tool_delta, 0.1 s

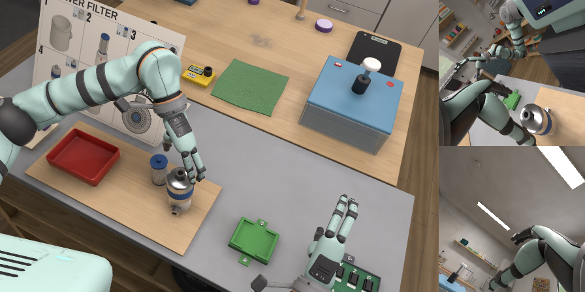R 248 547 289, 39 22 89, 21 -97 15, 78, tips 12 -6 104, 18 84 105, 3 84 105. L -21 606 428, -1 100 0, -64 0 77, 81, tips 13 9 103, 18 -87 105, 3 -88 105. Base. Camera 778, 7 78 62, 100 -10 0

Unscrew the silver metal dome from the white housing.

R534455517523513543501t500500500i500501500m500500500 L501502518501500500500t500500501i500501500m500500500 B500500500
